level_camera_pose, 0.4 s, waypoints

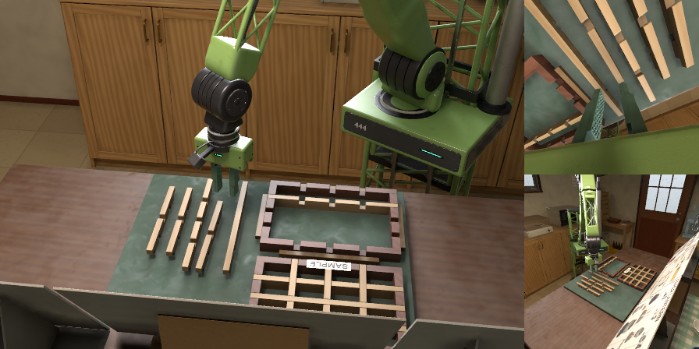R -74 878 1095, 1 100 0, -91 0 42, 27. Camera 954, 0 60 80, 100 0 0
R482719524501600500409500542027

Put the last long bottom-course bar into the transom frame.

R471721523500600500402500518027
